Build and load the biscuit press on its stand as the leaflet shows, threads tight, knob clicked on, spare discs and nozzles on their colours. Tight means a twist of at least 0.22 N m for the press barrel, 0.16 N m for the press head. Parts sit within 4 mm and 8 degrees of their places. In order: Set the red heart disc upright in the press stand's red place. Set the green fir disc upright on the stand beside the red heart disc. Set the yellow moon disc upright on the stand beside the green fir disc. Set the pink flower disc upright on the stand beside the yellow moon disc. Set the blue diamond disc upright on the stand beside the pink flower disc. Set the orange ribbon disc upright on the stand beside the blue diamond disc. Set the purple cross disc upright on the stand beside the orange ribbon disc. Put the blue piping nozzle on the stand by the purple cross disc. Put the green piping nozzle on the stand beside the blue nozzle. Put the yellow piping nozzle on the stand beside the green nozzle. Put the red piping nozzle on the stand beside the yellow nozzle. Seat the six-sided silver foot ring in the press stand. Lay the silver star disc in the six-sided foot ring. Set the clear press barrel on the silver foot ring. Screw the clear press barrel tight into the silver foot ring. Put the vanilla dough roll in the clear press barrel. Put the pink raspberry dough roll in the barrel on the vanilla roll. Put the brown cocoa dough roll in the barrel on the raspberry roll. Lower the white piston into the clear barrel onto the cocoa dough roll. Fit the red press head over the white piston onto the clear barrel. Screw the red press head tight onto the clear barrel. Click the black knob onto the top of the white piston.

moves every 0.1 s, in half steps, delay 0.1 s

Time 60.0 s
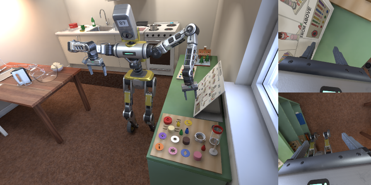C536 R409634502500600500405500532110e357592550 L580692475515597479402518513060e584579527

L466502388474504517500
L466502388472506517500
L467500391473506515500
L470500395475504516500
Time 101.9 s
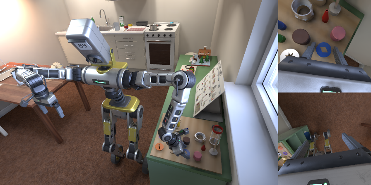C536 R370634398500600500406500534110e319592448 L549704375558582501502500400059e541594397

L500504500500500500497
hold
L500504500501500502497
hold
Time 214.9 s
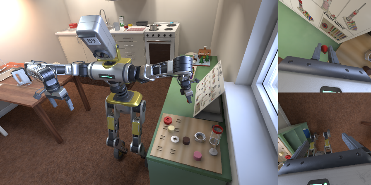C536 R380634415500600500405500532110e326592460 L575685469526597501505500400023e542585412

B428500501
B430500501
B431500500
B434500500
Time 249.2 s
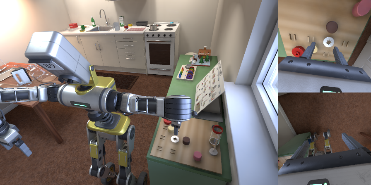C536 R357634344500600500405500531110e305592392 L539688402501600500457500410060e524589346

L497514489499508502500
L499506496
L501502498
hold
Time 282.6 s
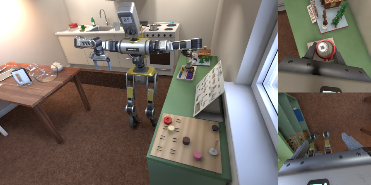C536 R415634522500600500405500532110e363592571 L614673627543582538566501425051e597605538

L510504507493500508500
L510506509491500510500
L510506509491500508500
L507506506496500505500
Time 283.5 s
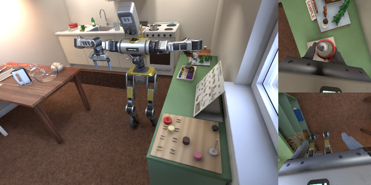C536 R415634522500600500405500532110e363592571 L616673629536588532566500425051e599610542

L501502502502500499500
hold
L500500500500500500500
L501500498494500505500
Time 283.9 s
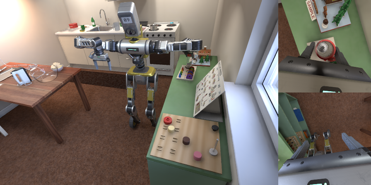C536 R415634522500600500405500532110e363592571 L616674630536588532566501425064e599610542

L500500500491500510500
L500500500485500516500
L500502500479500523500
L500502500478500525500
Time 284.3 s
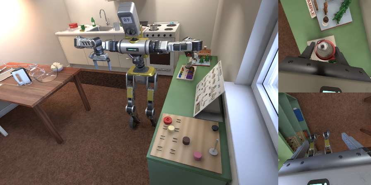C536 R415634522500600500405500532110e363592571 L616674629531591528566500425064e600612544

L498502499478500525500
L499500498478500525500
L498498499478500525500
L498498499482500520500
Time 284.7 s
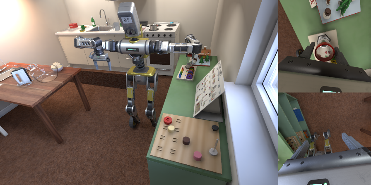C536 R415634522500600500405500532110e363592571 L616674629511599510566500425064e602620552

L498500499488500513500
L501500498494500507500
hold
hold
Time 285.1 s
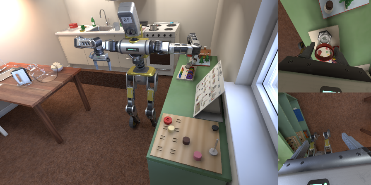C536 R415634522500600500405500532110e363592571 L616674629500600501566500425064e603624558

hold
L499500502500486500500
L500500500500464500500
L500500500500432500500
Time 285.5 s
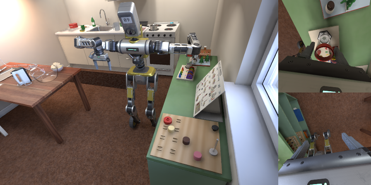C536 R415634522500600500405500532110e363592571 L616674629500600501571500430064e603624558

L500500500500406500500
L500500500500394500500
L500500500501390498500
L500500500501390498500
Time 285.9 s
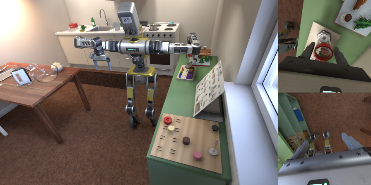C536 R415634522500600500405500532110e363592571 L616674629500600500600500491064e603624558

L500500500500390500500
L500500500500390500500
L500500500500390500500
L500500500501390498500
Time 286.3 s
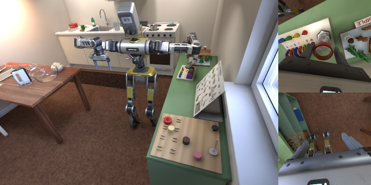C536 R415634522500600500405500532110e363592571 L616674629500600500574500567064e603624558

L500502500501390498500
L500500500500390500500
L500500500500390500500
L500500500500390500500
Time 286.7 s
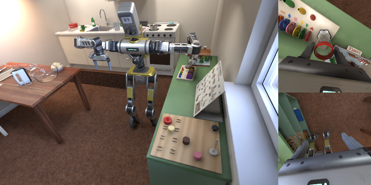C536 R415634522500600500405500532110e363592571 L616674629500600500502500600064e603623558

L500500500501394498500
L500500500500414500500
L500500500500434500500
L500500500500450500500
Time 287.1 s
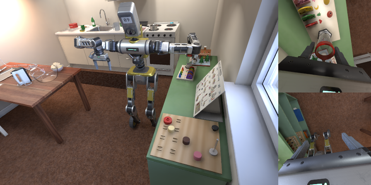C536 R415634522500600500405500532110e363592571 L616674629500600500437500577064e603623558

L500500500500462500500
L500500500500478500500
hold
hold
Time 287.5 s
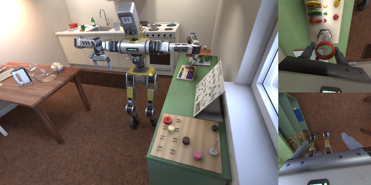C536 R415634522500600500405500532110e363592571 L616674629500600500420500560064e603623558

L500500500500500500495
hold
hold
L500500500500502500495
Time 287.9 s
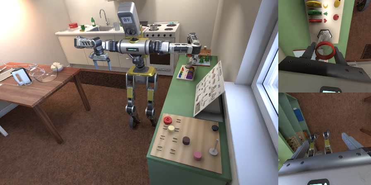C536 R415634522500600500405500532110e363592571 L616674629500600500420500560059e603623558

hold
L500500500500500500495
hold
L500500500500500500495
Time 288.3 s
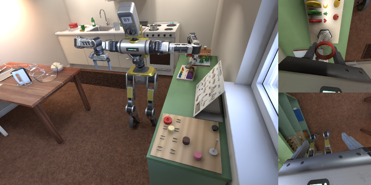C536 R415634522500600500405500532110e363592571 L616674629500600500420500560052e603623558

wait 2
L500500500500506500500
L500500500500544500500
L500500500500584500500e498508499
L500500500500604500500
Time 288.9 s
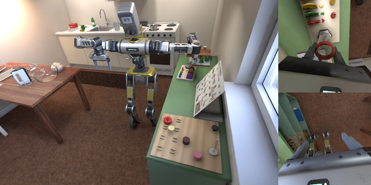C536 R415634522500600500405500532110e363592571 L616674629500600500436500576052e603623558

L500500500500608500500
L499500502502608501500
L499500502502606501500
L499500504502606501500
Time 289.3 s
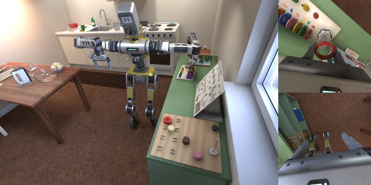C536 R415634522500600500405500532110e363592571 L616674629501600500500500600052e603624558

L499500504502608501500
L499500504504608501500
L499500504504608499500
L500500506504608499500
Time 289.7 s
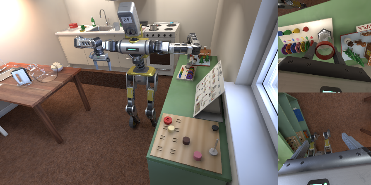C536 R415634522500600500405500532110e363592571 L616674628500600499578501563052e603624558

L500500506504608499500
L503502505504608499500
L503502503502606499500
L503502503501606498500
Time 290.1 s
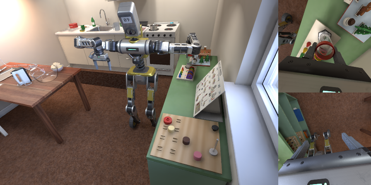C536 R415634522500600500405500532110e363592571 L615674629499600500599501488052e603624558

L501502502501608498500
L501502502502608499500
L502502501502608499500
L501502502502608499500e499506498
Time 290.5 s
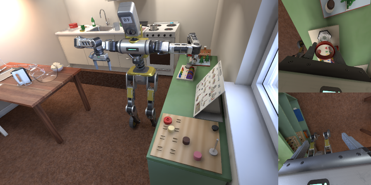C536 R415634522500600500405500532110e363592571 L615674629500600500561500421052e603624558

L501502502502608499500
L501502502502608499500
L503502503502608501500
L503502503502608501500
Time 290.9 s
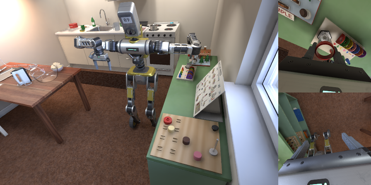C536 R415634522500600500405500532110e363592571 L615674629500600499485499401052e603625558

L501502502502604499500
L501502502502584499500
L503502503504562499500
L503502503504534499500
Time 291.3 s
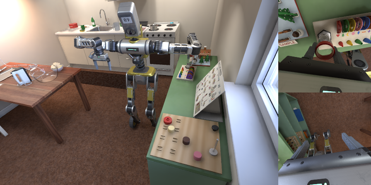C536 R415634522500600500405500532110e363592571 L615675629499600499426499433052e603625558

hold
hold
L501502502502500499512
hold
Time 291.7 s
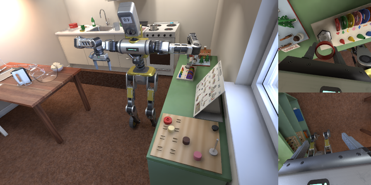C536 R415634522500600500405500532110e363592571 L615675629499600499420499440052e603625558

L501500502
hold
L500500500501496498500
L500500500501484498500
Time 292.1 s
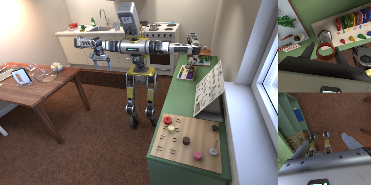C536 R415634522500600500405500532110e363592571 L616675629500600500420500440064e603625558

L500500500500466500500
L502500501500434500500
L500500500500406500500
L500500500500394500500
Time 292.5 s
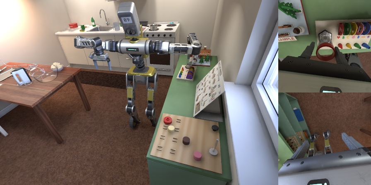C536 R415634522500600500405500532110e363592571 L616675629500600500446500416064e603624558

L500500500500392500500
L500500500500392500500
L500500500500390500500
L500500500500390500500
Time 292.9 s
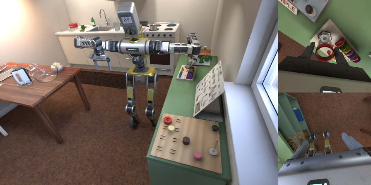C536 R415634522500600500405500532110e363592571 L616675629500600500524500403064e603624558

L500500500500392500500
L500500500500392500500
L500500500500390500500
L500500500501390498500
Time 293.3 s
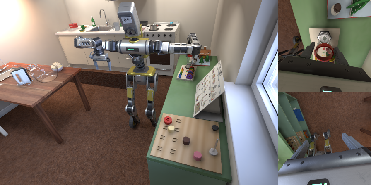C536 R415634522500600500405500532110e363592571 L616675629500600501587501450064e603624558

L500500500501392498500
L500500500498392499500
L500500500498390499500
L500500500500390500500
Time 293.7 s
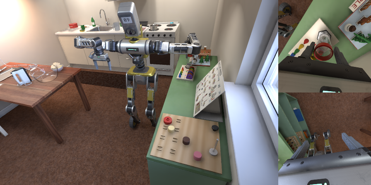C536 R415634522500600500405500532110e363592571 L616675629500600500596500529064e603623558

L500500500500392500500
L500500500500392500500
L500500500500390500500
L500500500500390500500
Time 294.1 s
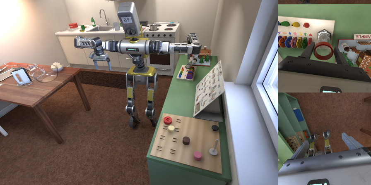C536 R415634522500600500405500532110e363592571 L616675629500600500545500589064e603623558

L500500500500392500500
L500500500500392500500
L500500500500390500500
L500500500502390501500
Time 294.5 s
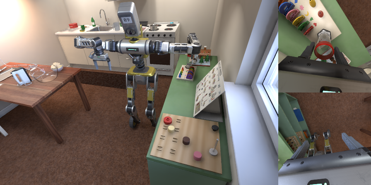C536 R415634522500600500405500532110e363592571 L616675629500600500466500594064e603623558

L500500500502396501500
L500500500501414498500
L500500500501434498500
L500500500500450500500
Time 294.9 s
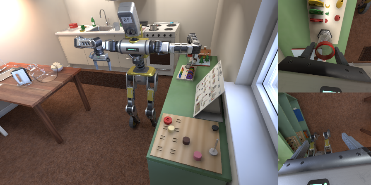C536 R415634522500600500405500532110e363592571 L616675629500600500416500555064e603623558

L500500500500462500500
L500500500500480500500
L502500501500494500500
hold
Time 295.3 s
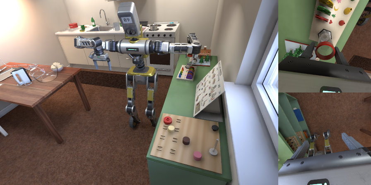C536 R415634522500600500405500532110e363592571 L616675629500600501404500529064e603623558

L500500500500500500495
hold
L500500500500500500495
hold
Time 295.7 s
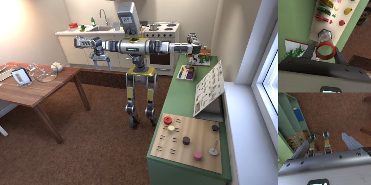C536 R415634522500600500405500532110e363592571 L616675629500600501404500529059e603623558

L500500500500500500495
hold
L501500498500500500495
hold
L500500500500508500500
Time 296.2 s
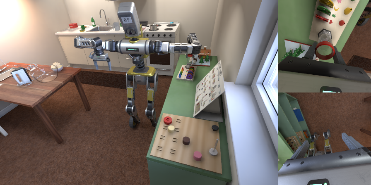C536 R415634522500600500405500532110e363592571 L616675629500600501404500528051e603623558

L500500500498544499500
L500502500498584499500
L500500500500602500500
L500500500502606501500
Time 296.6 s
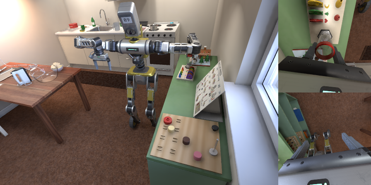C536 R415634522500600500405500532110e363592571 L616675629500600500424500565051e603623558

L500500500502606501500
L499500502502606501500
L499500502502606501500
L499500504502608501500e498508499
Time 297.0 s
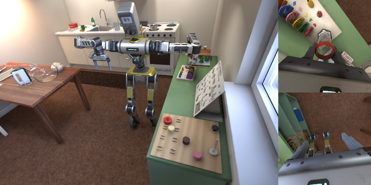C536 R415634522500600500405500532110e363592571 L616675629501600500492500600051e603622558

L499500504502608501500
L499502504504606501500
L499502504504606501500
L500502506504606499500
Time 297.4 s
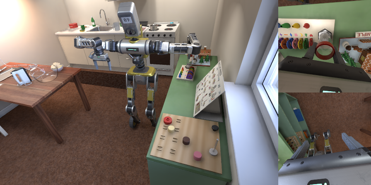C536 R415634522500600500405500532110e363592571 L616675628500600499566501575051e603624558

L500502506502606499500
L500502506502606499500
L502502507504608499500
L503502505505608497500
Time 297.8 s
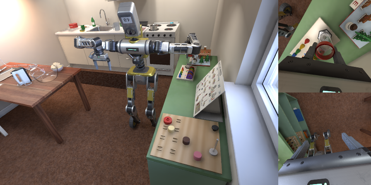C536 R415634522500600500405500532110e363592571 L615675628499600499600501506051e603624558

L503502505503606497500
L503502503502606499500
L503502503502606499500
L501502502501608498500
